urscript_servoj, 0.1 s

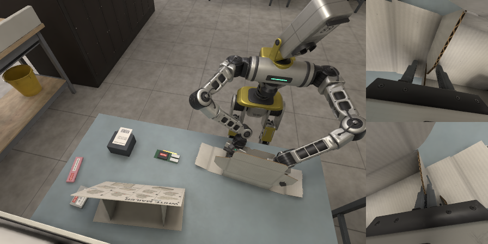R joints 91 30 -128 116 -140 74 -55, 439 -165 27, 52 -21 -83, -35 -94 2, 3. L joints 88 14 -116 79 -76 70 -126, 428 60 19, -21 2 -98, -10 -100 0, 48. Torso joints 418. Base. Camera 939 -297 1008, -59 -14 -79, -21 98 -1
servoj([1.5886, 0.5270, -2.2350, 2.0203, -2.4477, 1.2859, -0.9567]) # right
rq_move(248) # right
servoj([1.5283, 0.2521, -2.0238, 1.3751, -1.3290, 1.2250, -2.1937]) # left
rq_move(145) # left
set_torso([0.418])
set_base([0.000, 0.000, 0.0000])

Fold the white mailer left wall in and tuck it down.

servoj([1.5618, 0.5234, -2.2490, 1.9997, -2.4980, 1.2724, -0.9291]) # right
rq_move(244) # right
servoj([1.5287, 0.2501, -2.0218, 1.3713, -1.3275, 1.2277, -2.1954]) # left
rq_move(103) # left
set_torso([0.417])
set_base([0.000, 0.000, -0.0002])
